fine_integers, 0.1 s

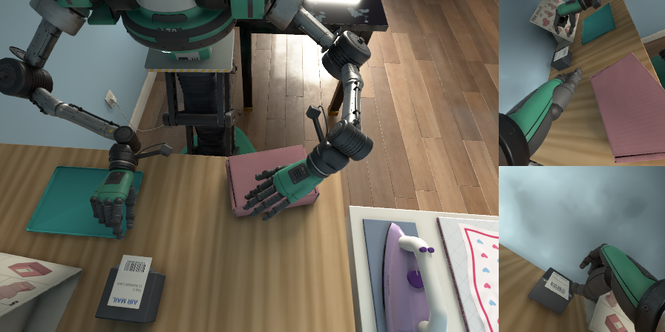R 586 -75 964, 76 4 -65, 65 4 76, 21, tips 15 22 125, 15 72 125, 6 43 74, -10 40 66, -21 39 60. L 481 302 959, -3 3 -100, -37 93 4, 28, tips 55 -104 74, 26 -141 100, 4 -153 102, -18 -144 98, -40 -122 85. Base. Camera 730 231 1551, -47 -3 -88, -3 100 -2
58640,-7497,96351,16654,17611,8124,2078,1485,2179,12480,1516,7169,12499,640,4345,7390,-991,4018,6601,-2140,3883,5998,48141,30216,95896,5808,-30670,-524,2842,5495,-10370,7437,2648,-14137,9976,437,-15286,10186,-1814,-14440,9772,-4037,-12244,8537,0,0,0

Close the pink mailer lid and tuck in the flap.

58571,-7457,96408,16643,17606,8125,2062,1507,2150,12454,1507,7189,12501,632,4426,7412,-995,4020,6607,-2111,3886,6006,43604,31748,95140,5810,-30669,-546,2904,5527,-10337,7435,2675,-14375,9615,438,-15296,10175,-1734,-14453,9775,-4041,-12241,8542,0,0,0
